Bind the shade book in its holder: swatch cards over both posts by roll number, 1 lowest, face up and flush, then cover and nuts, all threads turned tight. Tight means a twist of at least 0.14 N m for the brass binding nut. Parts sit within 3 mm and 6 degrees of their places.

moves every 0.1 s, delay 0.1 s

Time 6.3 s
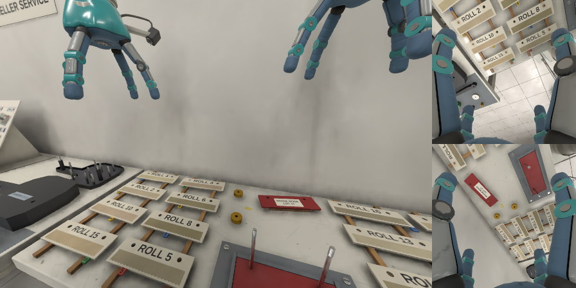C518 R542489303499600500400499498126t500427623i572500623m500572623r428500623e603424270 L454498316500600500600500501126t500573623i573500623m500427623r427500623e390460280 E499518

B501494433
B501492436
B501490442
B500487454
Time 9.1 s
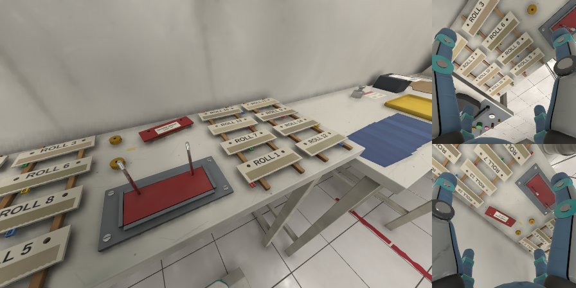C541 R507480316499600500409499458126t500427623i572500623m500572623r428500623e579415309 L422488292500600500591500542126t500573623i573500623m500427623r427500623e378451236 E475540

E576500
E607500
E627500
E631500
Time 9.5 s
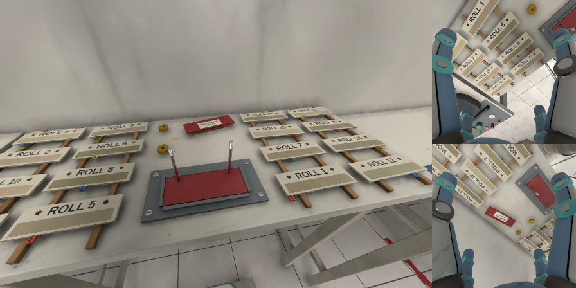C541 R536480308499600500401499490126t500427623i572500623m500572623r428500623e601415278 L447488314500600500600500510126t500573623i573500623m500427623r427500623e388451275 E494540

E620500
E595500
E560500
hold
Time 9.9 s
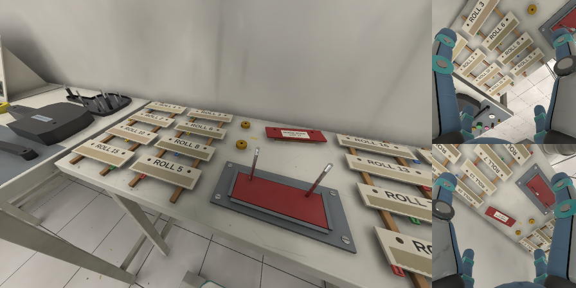C541 R567480284499600500406499535126t500427623i572500623m500572623r428500623e612415228 L490488328500600500594500465126t500573623i573500623m500427623r427500623e420451320 E520540

hold
hold
hold
hold
hold
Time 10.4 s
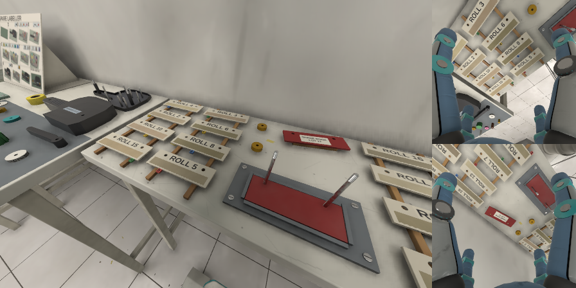C541 R573480277499600500410499544126t500427623i572500623m500572623r428500623e612415217 L501488329500600500589500455126t500573623i573500623m500427623r427500623e430451328 E526540

E498500
E483502
E455505
E427508
E411510
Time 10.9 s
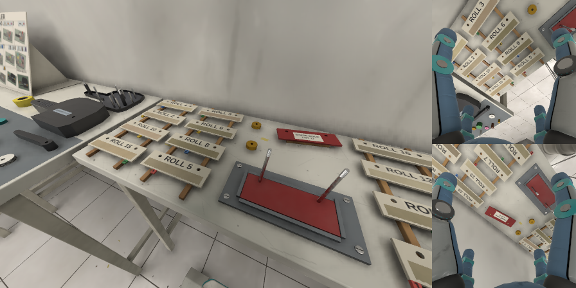C541 R569479281499600500408499538126t500427623i572500623m500572623r428500623e612415224 L494488329500600500592500461126t500573623i573500623m500427623r427500623e424451323 E522541

E417509
E443506
hold
hold
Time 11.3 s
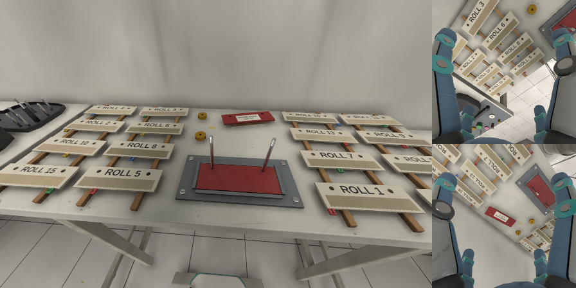C543 R547479302499600500400499505126t500427623i572500623m500572623r428500623e607414263 L460487321500600500600500495126t500573623i573500623m500427623r427500623e396450292 E502543

hold
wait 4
Li503500499r497500499
Li511500495r489500495
Li514500492r486500492
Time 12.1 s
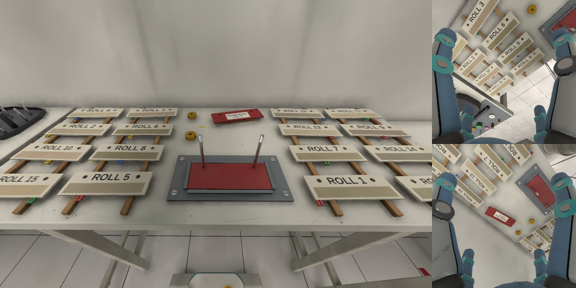C543 R544479304499600500400499501126t500427623i572500623m500572623r428500623e606414267 L457487320500600500600500499126t500573623i573500623m500427623r427500623e393450288 E500543

Li517500489r483500489
Li513500490r487500490
Li510500492r490500492
hold
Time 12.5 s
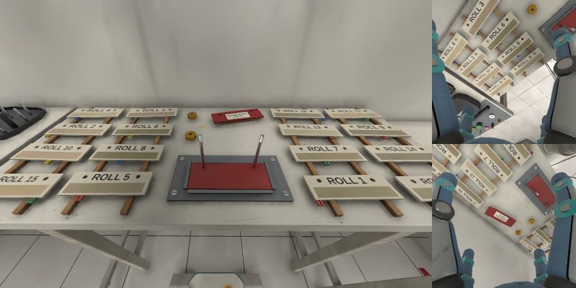C543 R544479304499600500400499501126t500427623i572500623m500572623r428500623e606414267 L457487320500600500600500499126t500573623i591500613m500427623r409500613e393450288 E500543

Li503500498r497500498
hold
Ri504500498r496500498
Ri511500494r489500494
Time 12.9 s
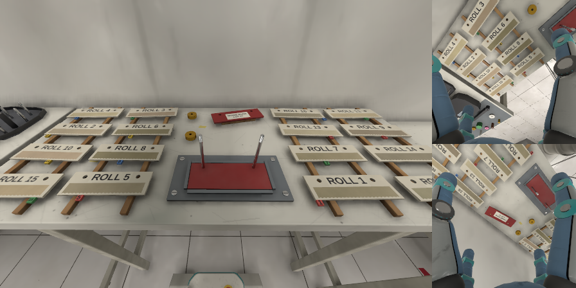C543 R544479304499600500400499501126t500427623i573500623m500572623r427500623e606414267 L457487320500600500600500499126t500573623i597500608m500427623r403500608e394450288 E500543

Ri517500490r483500490
Ri515500491r485500491
Ri515500490r485500490
hold
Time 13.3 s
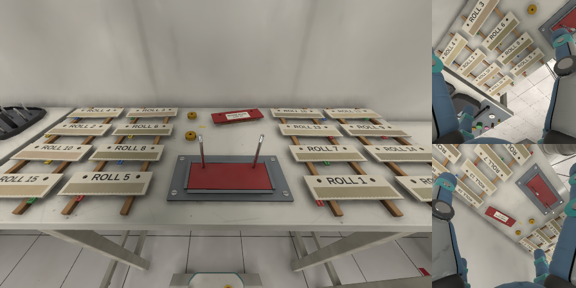C543 R544479304499600500400499501126t500427623i589500614m500572623r411500614e606414267 L457487320500600500600500499126t500573623i596500608m500427623r404500608e393450288 E500543

Ri505500496r495500496
hold
R500499499500498500500t500503500m500497500 L499499499500501500500t500497500m500504500
R500501499500488500500t500512500m500489500 L495505499500509500500t500488500m500512500
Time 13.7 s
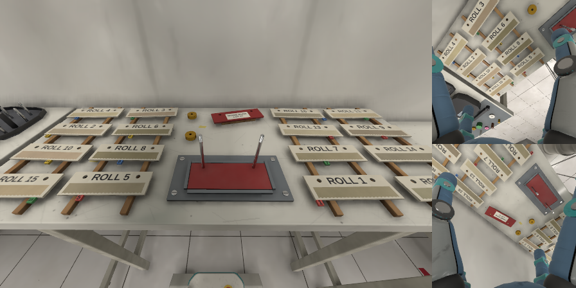C543 R544479304499600500400499501126t500427623i596500609m500572623r404500609e606414267 L457487320500600500600500499126t500573623i596500608m500427623r404500608e394450288 E500543

R500504498500475500500t500512500m500489500 L490512499500518500500t500488500m500512500
R501508497500466500500t500510499m500490499 L481523500500524500500t500490500m500511500
R501511497500463500500t500507499m500490499 L473533501501528500500t500493500m500511500
R501515497500461500500t500505500m500489500 L469539500501530500500t500495500m500511500
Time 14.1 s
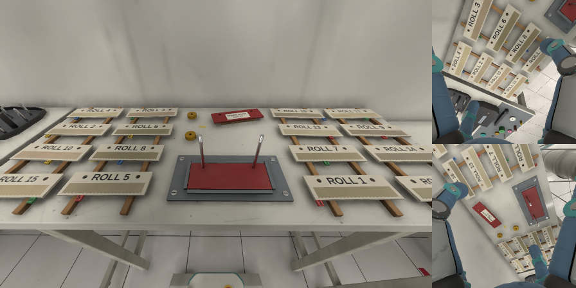C543 R545482304500600500408500462104t500441623i595500609m500559623r405500609e607417269 L450495320500600500596500470104t500559624i596500608m500442624r404500608e389454286 E500543

R501518496500459500500t500505500m500488500 L467541500500531500500t500495500m500511500
R502522495500457500500t500506500m500488500e505514507 L466542500500533500500t500494500m500511500
R502524495500456500500t500507500m500488500e504514507 L466542501500534500500t500493500m500511500
R502525495500455500500t500508500m500489500e505516508 L467542501500533500500t500492500m500511500
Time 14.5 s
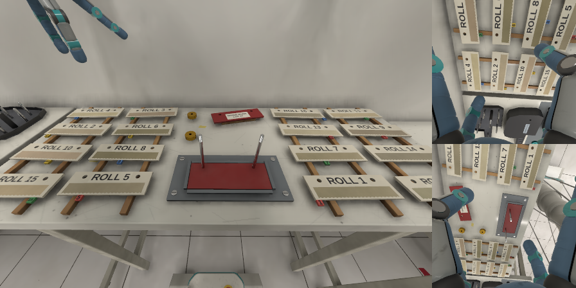C543 R545491302500600500447500415083t500449623i595500609m500545623r405500609e609423272 L436514321500600500571500430083t500552624i596500608m500455624r404500608e378464279 E500543

R502525495500453500500t500508500m500495500e504518509 L467542501500532500500t500492500m500505500
R503526495500452500500t500508500m500495500e505518508 L467542500501532500500t500492500m500505500
R502526495500451500500t500510500e504519508 L467541500501531501500t500491500
R502525495500451500500t500509499i500500499m500485497r500500499e504518507 L471536500500528501500t500491498i499500501m500515496r501500501
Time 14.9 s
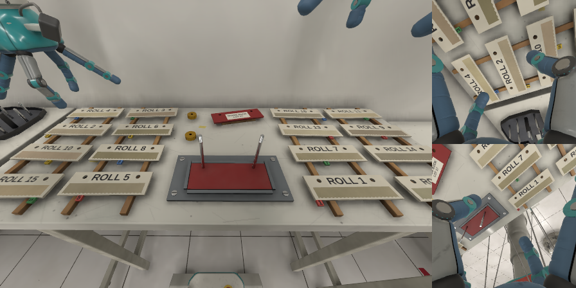C543 R546503301500600500515500401065t500459623i595500609m500537623r405500609e611430276 L422533321500600500531500405065t500541624i596500608m500463624r404500608e371471271 E500543

R502525495500451500500t500502500i501500499m500499500r499500499e504517506 L475530500500525500500t500497500i499500500m500501500r501500500
R502525495500450500500t500501500i502500498r498500498e503517506 L482522500500517500500t500498500m500498500
R502526494500449500500e503518506 L488514500500509500500i501500499r499500499
R503525494500451500500e503517505 L494506500i502500498r498500498
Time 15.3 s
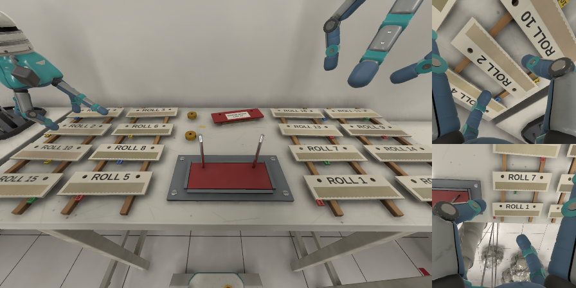C543 R547514299501600500579500438056t500464623i594500610m500534623r406500610e613438279 L412545322500600500500500400056t500536623i593500611m500467623r407500611e367475267 E500543

R504525493499451501500e503517504 Li502500498r498500498
R504524492499451501500e504516503 Li503500497r497500497
R505523490500452500500e504515502 Li502500498r498500498
R506523488501452500500e503514501 Li502500498r498500498
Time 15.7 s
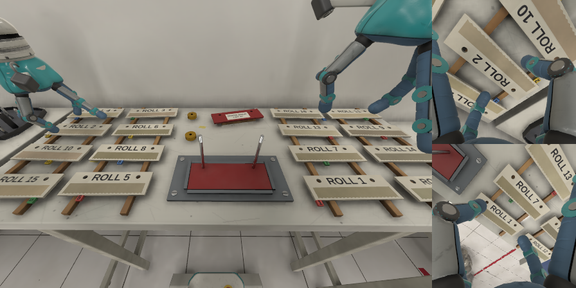C543 R549526296500600500600500507057t500464623i594500610m500535623r406500610e614445281 L411547322500600500499500400056t500535623i593500612m500465623r407500612e367476266 E500543

R507522486500453500500e504512500
R508520485500455500500 Li502500498r498500498
R508519485500457501500 Li502500498r498500498
R508517486500459501500 Li502500498r498500498
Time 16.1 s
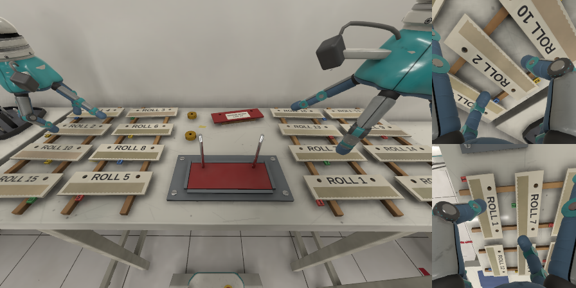C543 R552536290500600500572500569057t500464623i594500610m500535623r406500610e616451281 L411546322500600500499500400056t500535623i591500613m500465623r409500613e367476266 E500543

R507515487500460500500
R506513488500462500500e500505500
R505511489500465500500e501502500
R505509491500473500500e500502500
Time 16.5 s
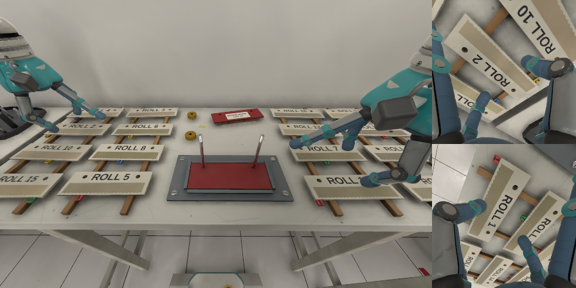C543 R555543285500600500521500598057t500464623i594500610m500535623r406500610e618454280 L411546322500600500499500400056t500535623i590500614m500465623r410500614e367476266 E500543

R504507493500483500500
R502505495500492500500
R502503495
R501501497
